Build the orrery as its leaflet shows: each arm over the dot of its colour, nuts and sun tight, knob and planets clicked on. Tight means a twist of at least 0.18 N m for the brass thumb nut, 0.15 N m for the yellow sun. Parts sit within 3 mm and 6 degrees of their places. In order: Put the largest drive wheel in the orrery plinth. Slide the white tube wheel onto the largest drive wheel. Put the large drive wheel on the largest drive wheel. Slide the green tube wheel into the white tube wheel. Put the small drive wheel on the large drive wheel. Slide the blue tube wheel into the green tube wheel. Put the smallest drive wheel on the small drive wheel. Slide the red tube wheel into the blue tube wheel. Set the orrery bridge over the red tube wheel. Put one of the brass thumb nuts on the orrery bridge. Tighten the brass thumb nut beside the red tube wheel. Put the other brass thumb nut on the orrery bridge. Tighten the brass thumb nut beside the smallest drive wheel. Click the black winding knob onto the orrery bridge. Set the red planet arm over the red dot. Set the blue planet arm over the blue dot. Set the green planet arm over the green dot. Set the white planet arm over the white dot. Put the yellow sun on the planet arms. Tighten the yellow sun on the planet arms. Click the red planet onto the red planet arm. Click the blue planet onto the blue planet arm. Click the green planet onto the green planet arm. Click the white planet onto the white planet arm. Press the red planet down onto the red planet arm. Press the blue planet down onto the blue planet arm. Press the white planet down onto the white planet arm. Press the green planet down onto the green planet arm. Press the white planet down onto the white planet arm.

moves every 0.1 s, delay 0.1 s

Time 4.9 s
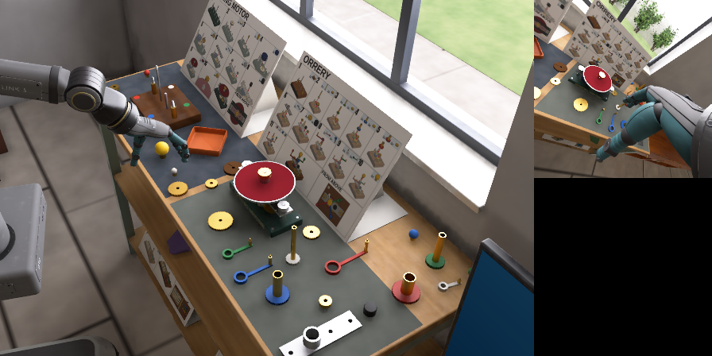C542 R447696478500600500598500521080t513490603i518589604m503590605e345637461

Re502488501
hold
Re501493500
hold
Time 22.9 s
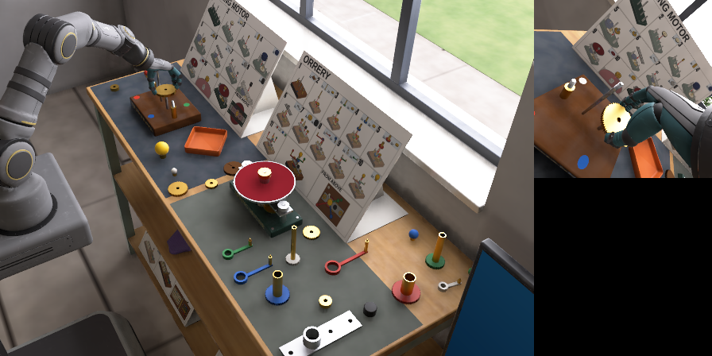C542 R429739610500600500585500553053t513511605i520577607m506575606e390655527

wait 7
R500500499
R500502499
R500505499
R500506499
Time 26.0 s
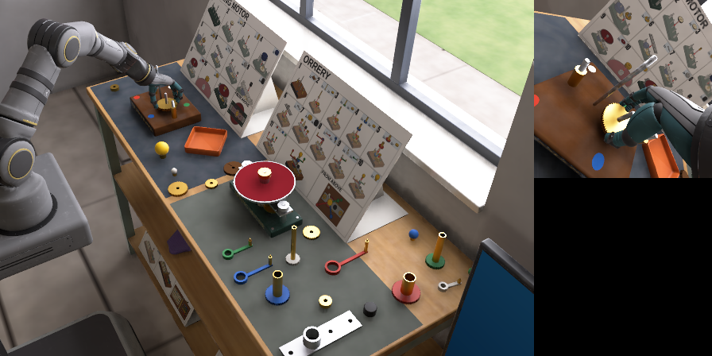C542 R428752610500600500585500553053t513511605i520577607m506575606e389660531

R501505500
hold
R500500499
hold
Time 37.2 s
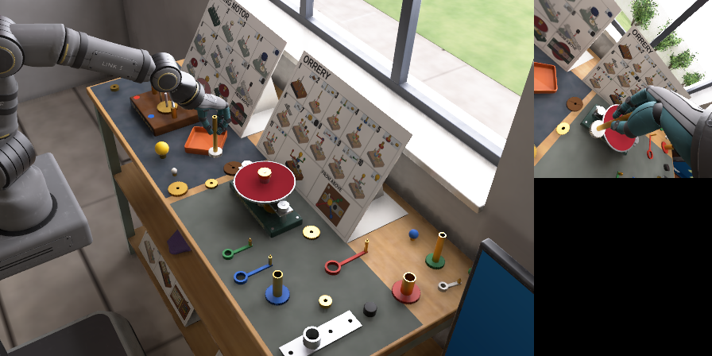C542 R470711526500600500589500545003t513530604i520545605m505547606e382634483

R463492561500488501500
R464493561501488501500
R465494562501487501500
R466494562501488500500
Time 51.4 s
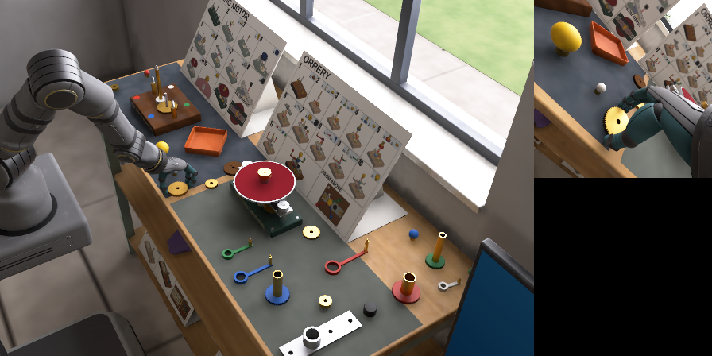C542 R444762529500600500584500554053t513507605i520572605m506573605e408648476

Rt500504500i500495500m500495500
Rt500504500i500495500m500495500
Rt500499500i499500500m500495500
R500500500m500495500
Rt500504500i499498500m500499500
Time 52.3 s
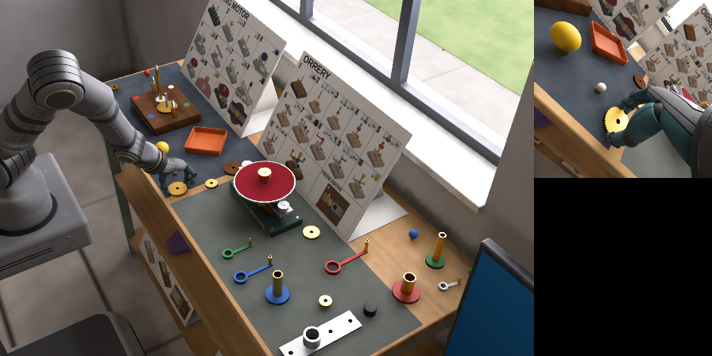C542 R444762529500600500584500554043t512511604i520566605m505567605e408648475

hold
Rm500493499
hold
hold
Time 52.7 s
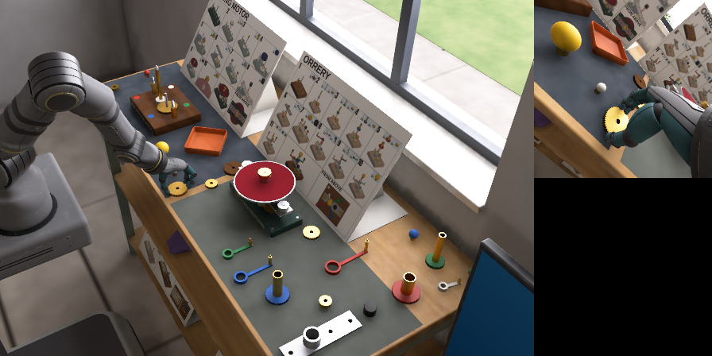C542 R444762529500600500584500554042t512511604i520566605m506567605e408648475

R500491503
R499481509
R496470523
R493465539
R491465553
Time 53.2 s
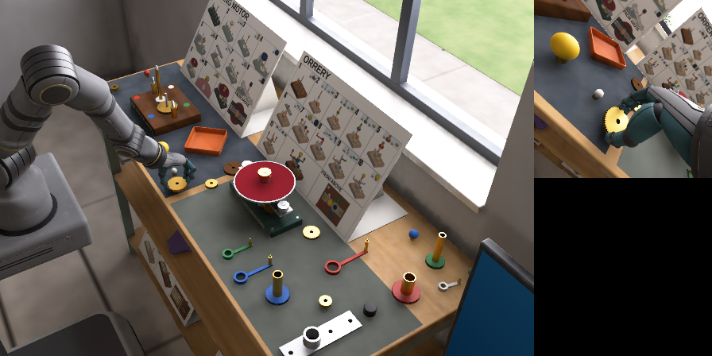C542 R444757532500600500584500554042t512511604i520566605m506567605e404645477

R489467562
R488469567t502514498
R487472569
R487475570
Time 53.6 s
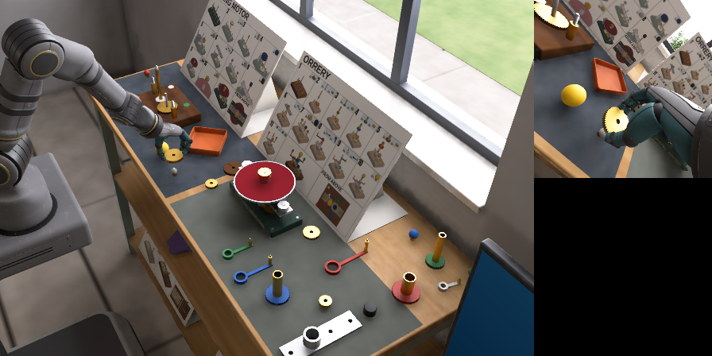C542 R441747549500600500584500554042t513511604i520566605m506567605e395639490

R486478570
R486481570
R486482570
R486485571e520525533
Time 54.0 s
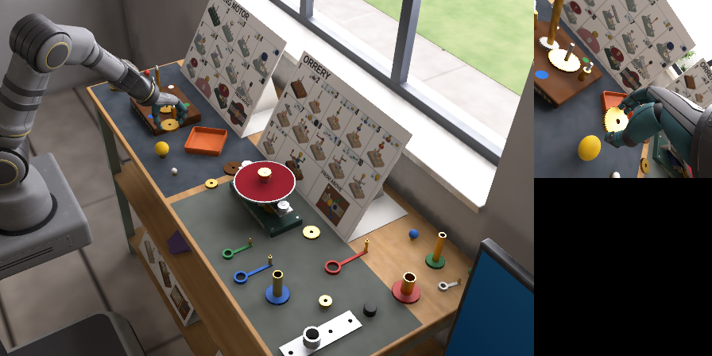C542 R437740572500600500584500554042t513511604i520566605m506567605e397642498

R486487570e518529537
R487492570
R488497566
R490505554
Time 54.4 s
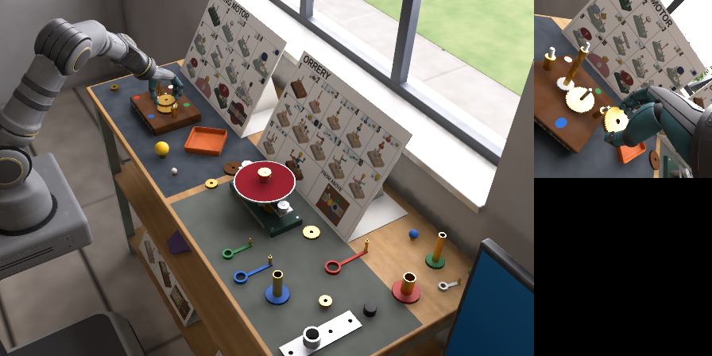C542 R432735595499600499584501554042t513511604i520566605m506567605e403651510

R493511538
R496511521
hold
hold
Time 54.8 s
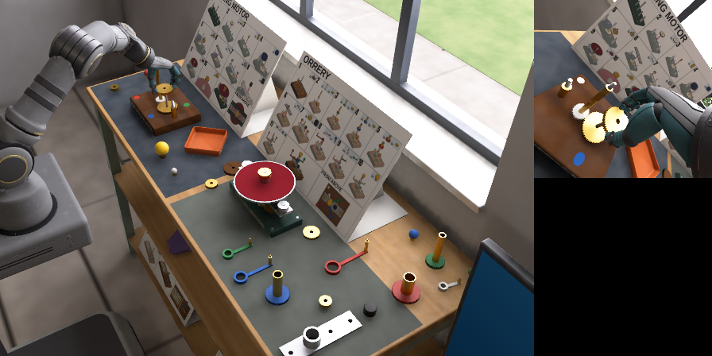C542 R429738609499600499584501554042t513511604i520566605m506567605e404660521

hold
hold
R501499499
hold
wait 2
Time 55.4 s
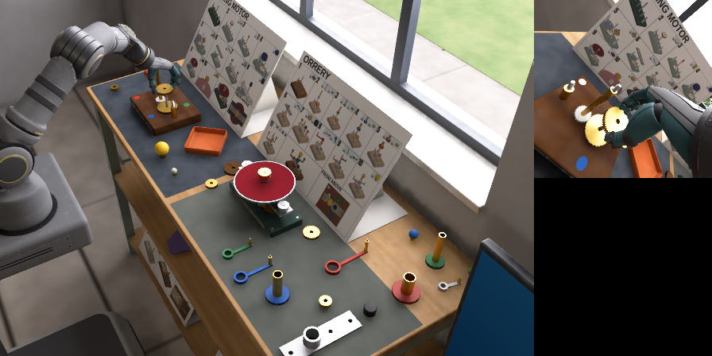C542 R429739610500600500584500554042t513511604i520566605m506567605e404661522

hold
hold
hold
R500498499
hold
hold
R501499499
R501499499
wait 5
R500500499
R501503499
R501505499
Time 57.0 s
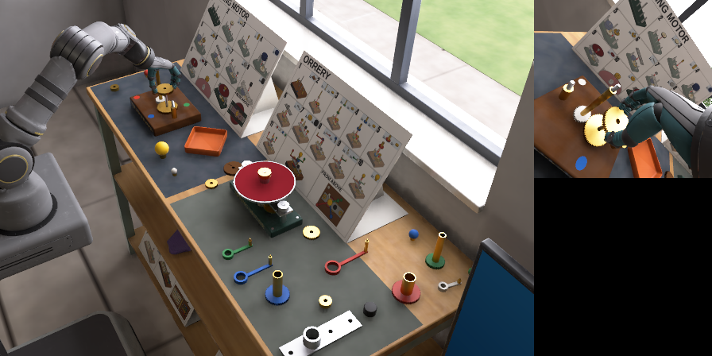C542 R429738610500600500584500554042t513511604i520566605m506567605e404660521

R501506499
R500506499
R500507499
R500507499
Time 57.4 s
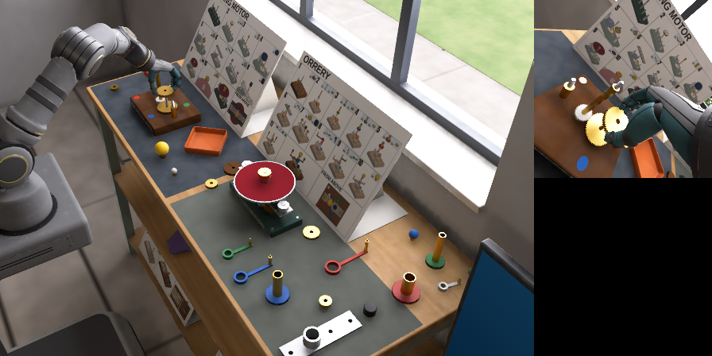C542 R429741610500600500584500554042t513511604i520566605m506567605e404661522

R500507499
R500506499
R501507499
R501507499
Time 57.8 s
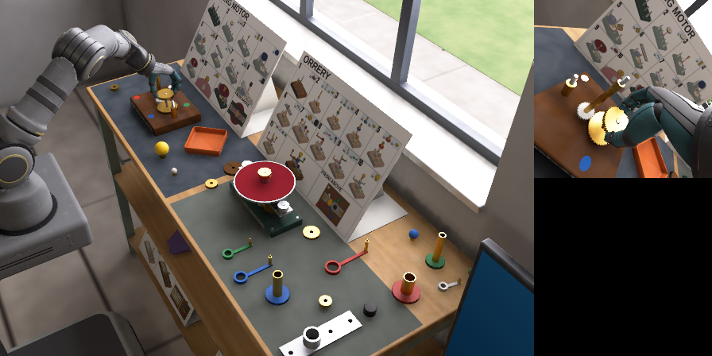C542 R429743610500600500584500554042t513511604i520566605m506567605e404662523

R501507499
R500506499
R500506499
R500507499
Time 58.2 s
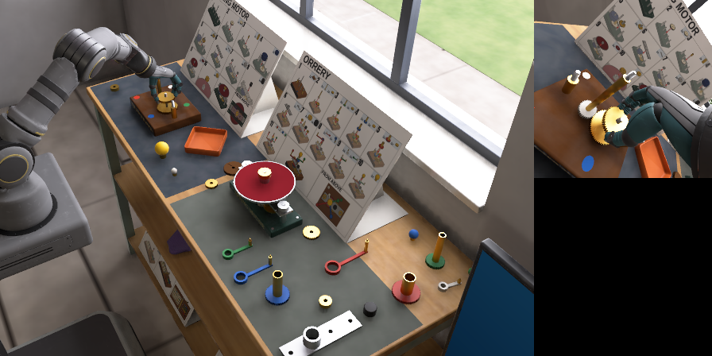C542 R429746610500600500584500554042t514511604i520566605m506567605e404663523

R500507499
R500507499
R500507499
R501507499
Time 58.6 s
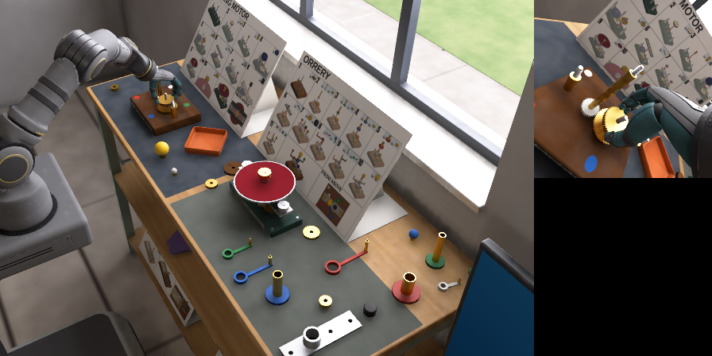C542 R429748610500600500584500554042t514511604i520566605m506567605e404664524

R501507499
R501506499
R500506499
R500505499
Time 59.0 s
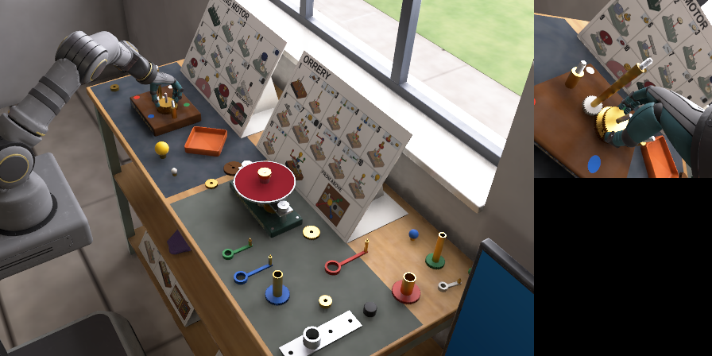C542 R429751610500600500584500554042t514511604i520566605m506567605e404665525

hold
hold
hold
Rt500513498
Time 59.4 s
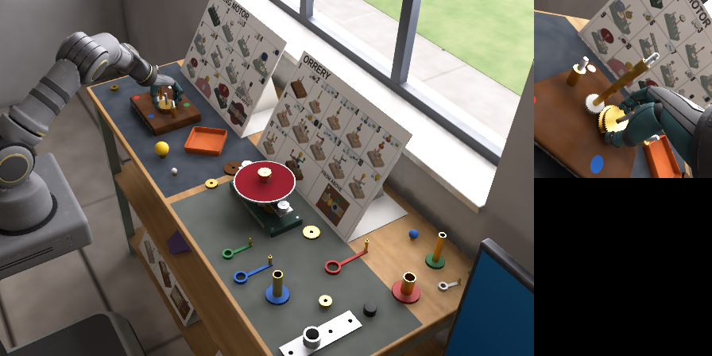C542 R429752610500600500584500554042t514511604i520566605m506567605e404666525

Rt500506500i500497500m500497500
Rt500499500i500501500m500501500
Rt500499500i500501500
Rt500499500i500502500m500502500
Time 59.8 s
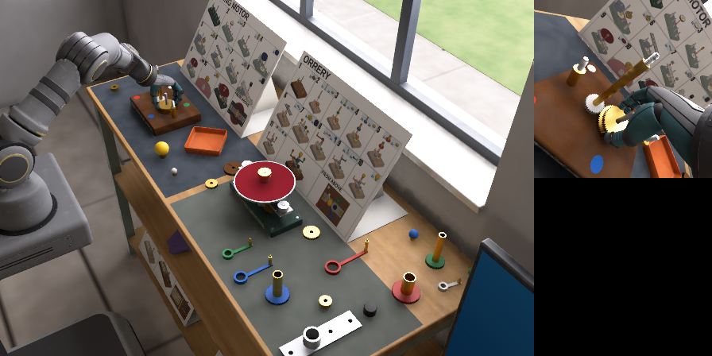C542 R429752610500600500584500554045t514510605i520568605m506568606e404666525

Rt500498500i500502500m500502500
Rt500496500i500504500m500504500
hold
Rt499498500
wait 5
R501489500e502498496
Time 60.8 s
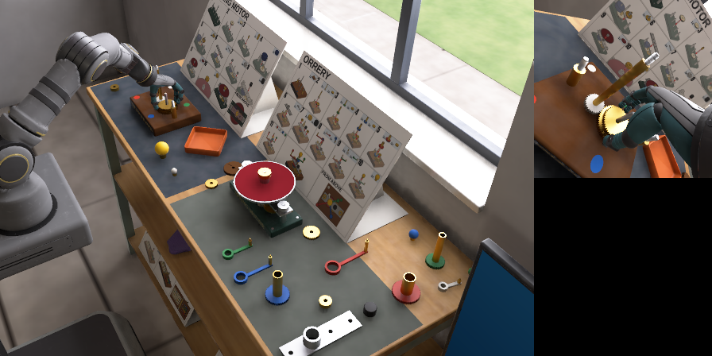C542 R429752610500600500584500554054t513506605i520572605m506572606e404666525

R501478500e501493493
R501461500e499485488
R500451499e497480486
R500450499
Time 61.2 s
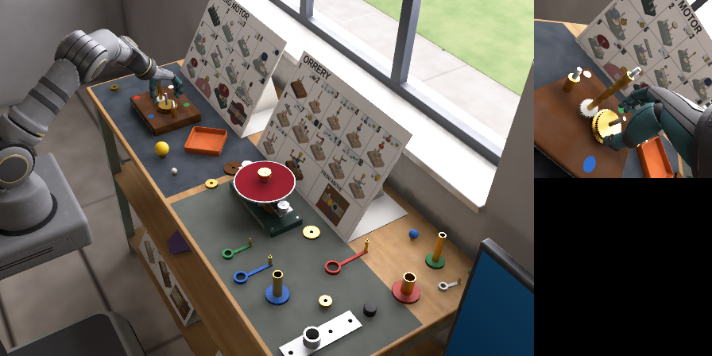C542 R429745610500600500584500554054t513506605i520572605m506573606e405664524

R500458499
R501473499
hold
hold
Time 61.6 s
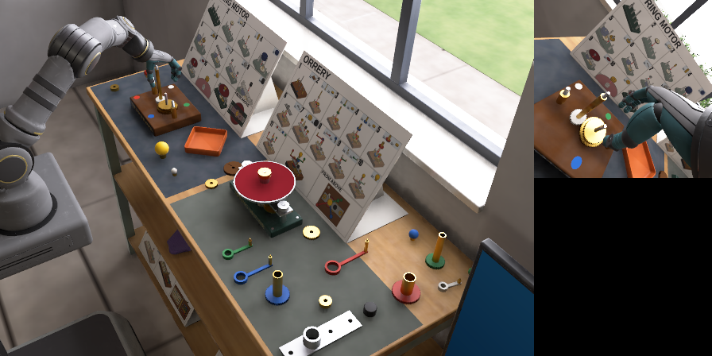C542 R429732610500600500584500554054t513506605i520572605m506573606e403658520

hold
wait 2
B501496500
B503488500
B506478500
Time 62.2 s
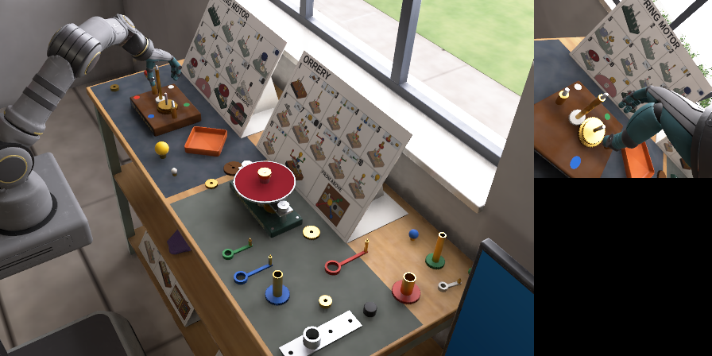C542 R429732610500600500584500554054t513506605i520572605m506573606e403658519

B508468500
B510460500
B512452500
B515445500
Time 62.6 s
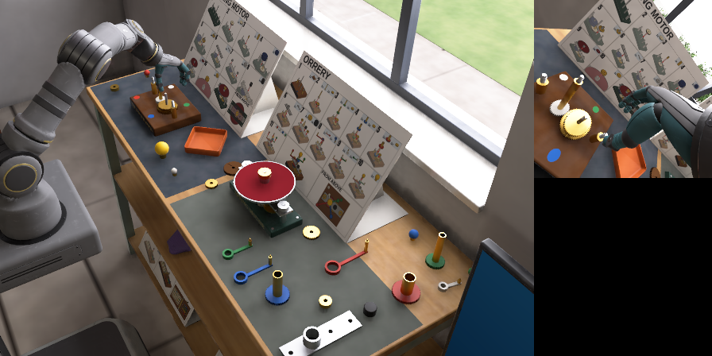C542 R438732601500600500584500554054t513506605i520572605m506573606e412658511

B516439500
B517434500
B518430499
B519428499
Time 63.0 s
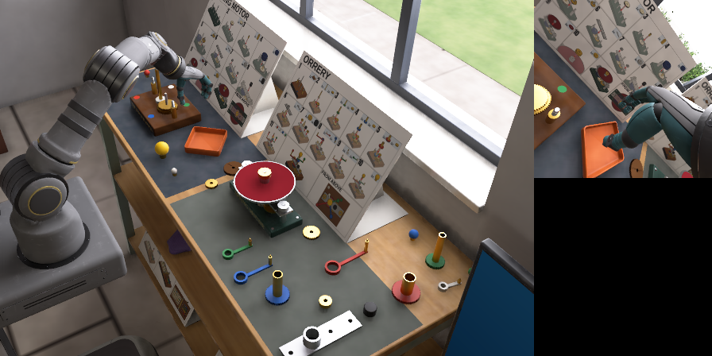C542 R455732584500600500584500554054t513506605i520572605m506573606e429658494

B519427500
B519427500
B519427500
B518430500
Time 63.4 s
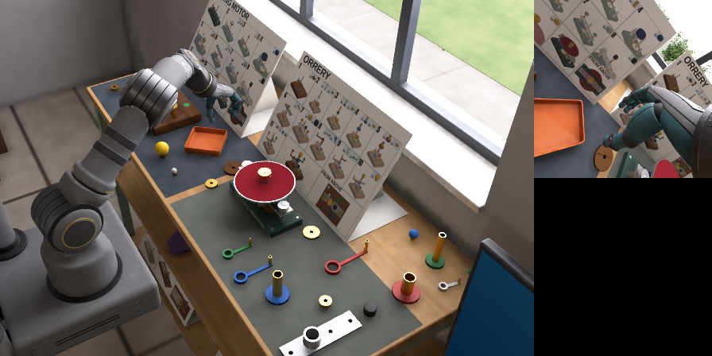C542 R476732563500600500584500554054t513506605i520572605m506573606e450658473

B517434500
B516439500
B515445500
B512452500
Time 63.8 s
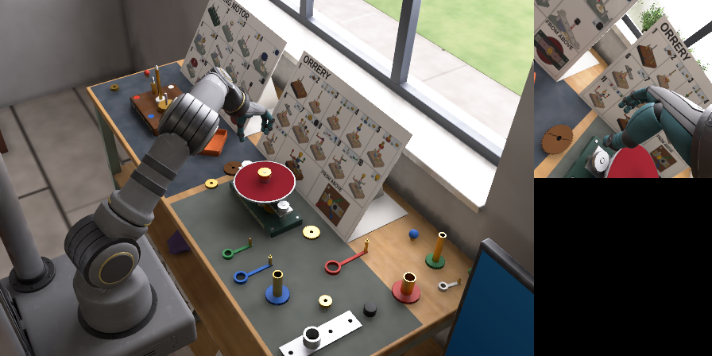C542 R496732544500600500584500554054t513506605i520572605m506573606e470658453

B510460499
B508468499
B506477500
B503487500
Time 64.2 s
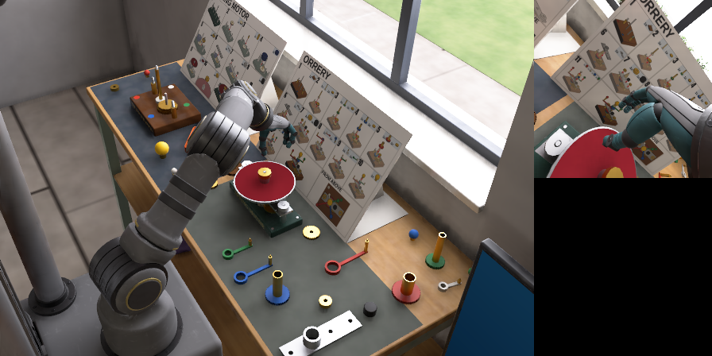C542 R509732531500600500585500553054t513506605i520572605m506573606e482658441

hold
hold
hold
hold
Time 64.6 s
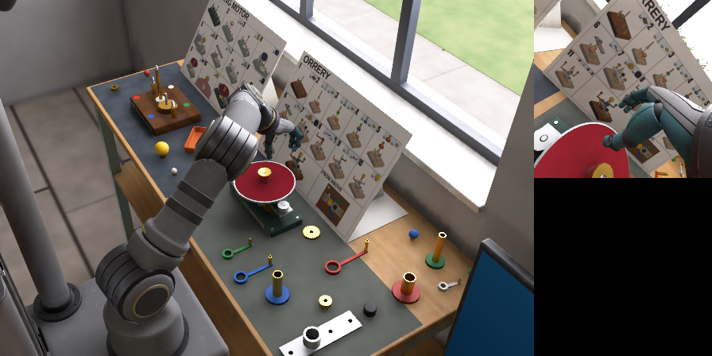C542 R511732529500600500585500553054t513506605i520572605m506573606e484658438

hold
R503494493t500505500i500495500m500495500
R505488485t500511500i500489500m500489500
R511485469500501500500t500503500i500499500m500499500
R517486456500502500500t500507499i499497500m500497499
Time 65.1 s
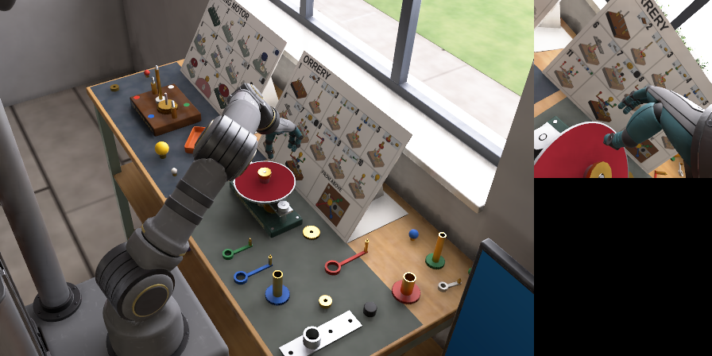C542 R511731527500600500585500553044t513510605i520567605m506568606e484657437

R524490445500503500500t500502500i500496500m500495500
R529493441500503500500t500504500i500495500m500495500
R533496440500503500500t500499500i500499500m500499500e495478460
R536498441499503500500t500506499i500497499m500498499e495483463
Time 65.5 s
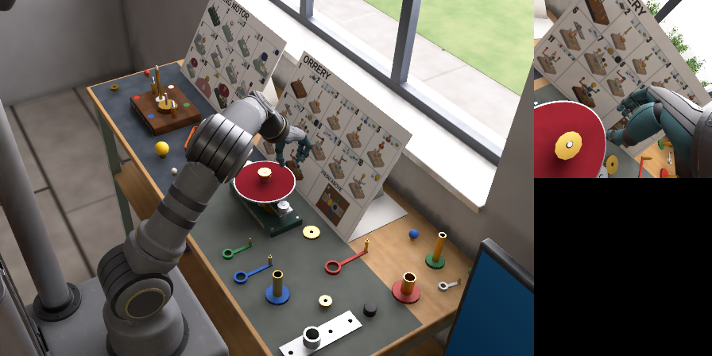C542 R517727513500600501586500551035t513515604i520563605m506563606e483648426

R539501443499503501500t500501500i500498500m500498500e498488467
R543502445499504501500t500502500i500498500m500498500e499492471
R547503449t500507499i500496500m500496499e503497475
R550504452500504500500t500501500i500500501m499500500e508502477
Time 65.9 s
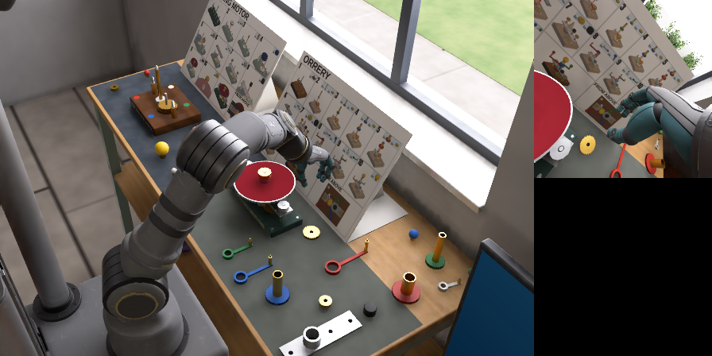C542 R529727494500600500587500549030t513518604i520561605m506561605e482643415

R554505457t500499500i500501500m500501500
R557505461500504500500
R560506465
R562507470500504500500
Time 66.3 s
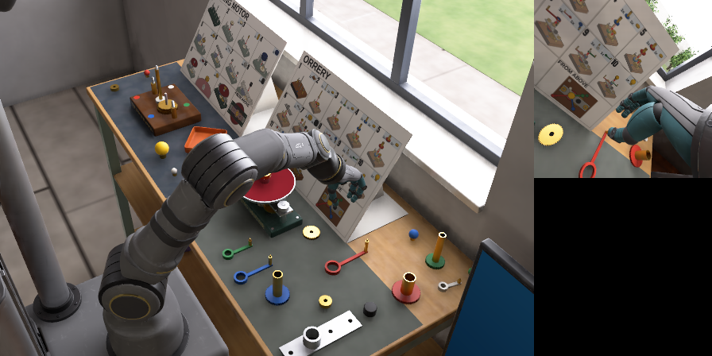C542 R546728480500600500589500546029t513519604i520560605m505561605e485645408

R564508474
R565508479500503499500
R567508483500503499500
R567509487500503499500
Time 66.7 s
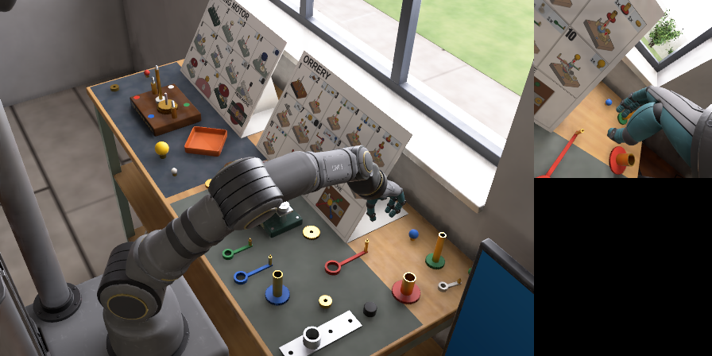C542 R566731471499600500591501542030t513518604i520560605m506561605e495653404

R566509491500503499500
R562510495500503499500
R552510497
R540510499500502499500
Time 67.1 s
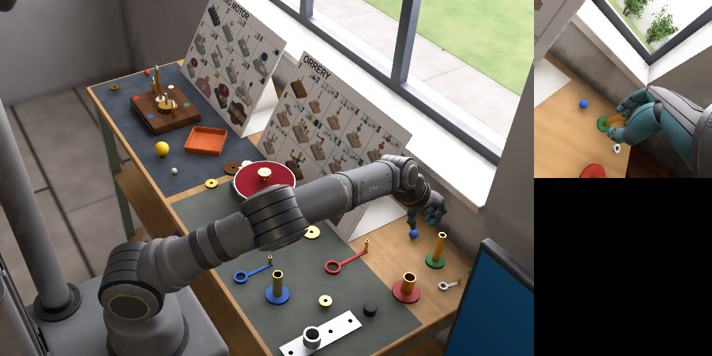C542 R587733468499600500592501540030t513518604i520560605m506561605e505668407

R524507500
hold
hold
hold
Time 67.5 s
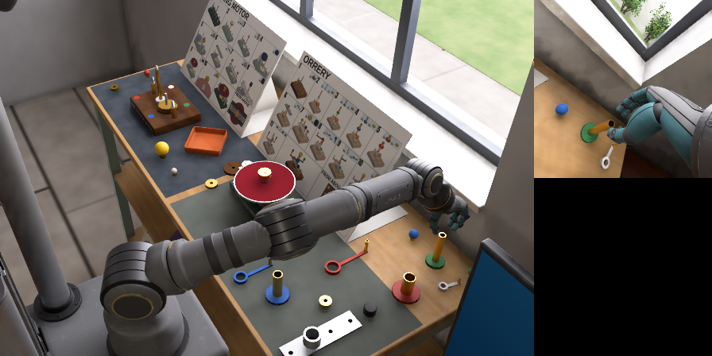C542 R597736467500600500593500538030t513518604i520560605m506561605e509679412

R500500500
hold
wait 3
R499507499
R499515499
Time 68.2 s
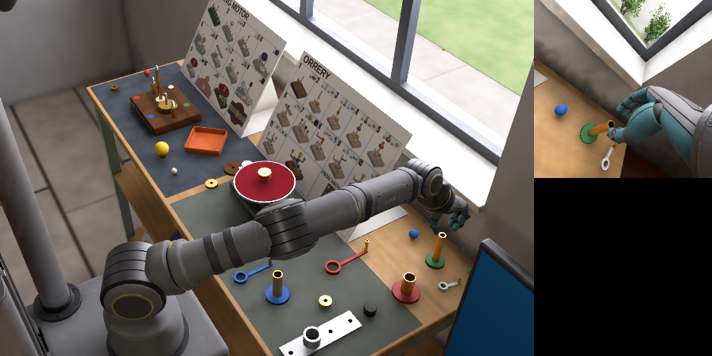C542 R597736468500600500593500538030t513518604i520560605m506561605e509679412

R499524499
R499529499e504512498
R499528500
R499524500t500502500i500498500m500498500
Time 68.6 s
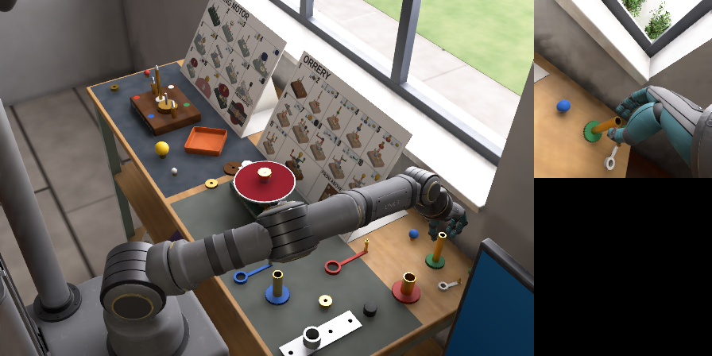C542 R597742467500600500593500538030t513518604i520560605m506561605e510681412

R500515500t500504500i500495500m500496500
R500509500m500496500
Rt500503500i500495500m500496500
Rt500503500i500495500m500496500
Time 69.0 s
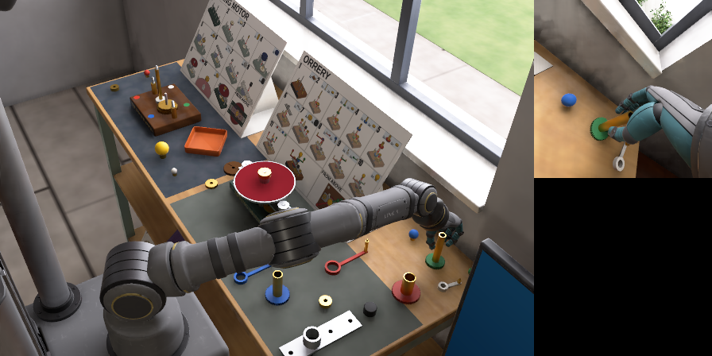C542 R597749467500600500593500538023t513521604i520557605m506558605e510684412

Rt500503500i500495500m500496500
Rt500503500i500495500m500495500
Rt500503500i500495500m500495500
Rt500503500i500495500m500495500
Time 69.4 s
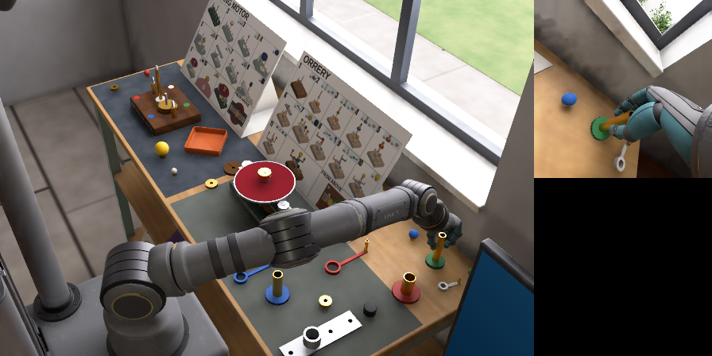C542 R597749467500600500593500538015t513524604i520551605m506553605e510684412

Rt500503500i500494500m500495500
Rt500502499i500499499m500499499
Rt500506498i499498498m500498498
Rt501510497i499497498m499497498
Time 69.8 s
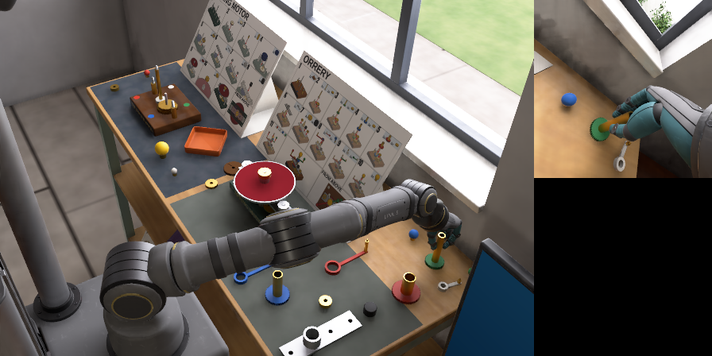C542 R597749467500600500593500538010t513525605i521547606m506549606e510684412

hold
Ri499496499
R499495499m500496498
R498487499
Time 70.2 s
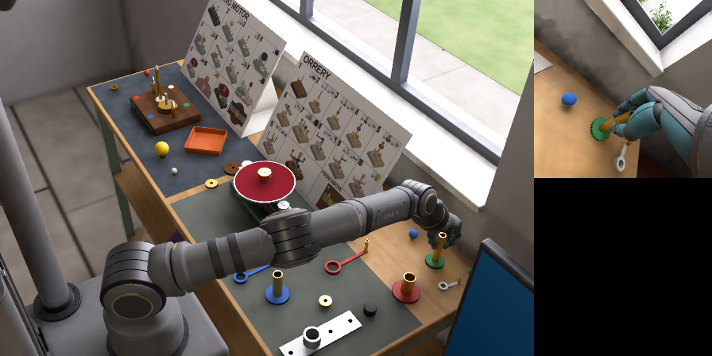C542 R597749467500600500593500538009t513527604i520547605m505550605e510684412

R492476498
R483466497500499500500
R472459494500498501500
R463456491500497501500
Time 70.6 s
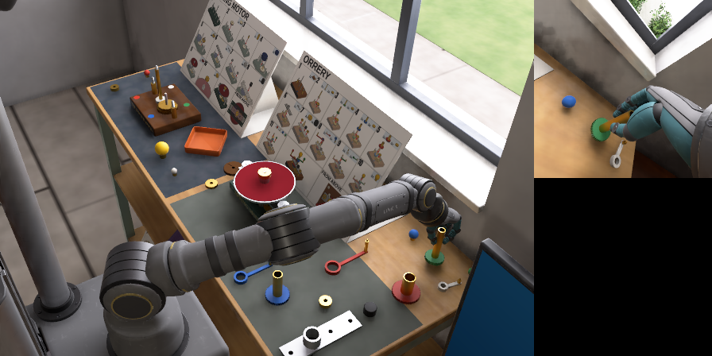C542 R595744467500600500592500538009t513527604i520547605m505549605e509679410

R457455490500497501500e475448472
R454456490500497500500e471450473
R454457490500497501500
R454460490500497501500
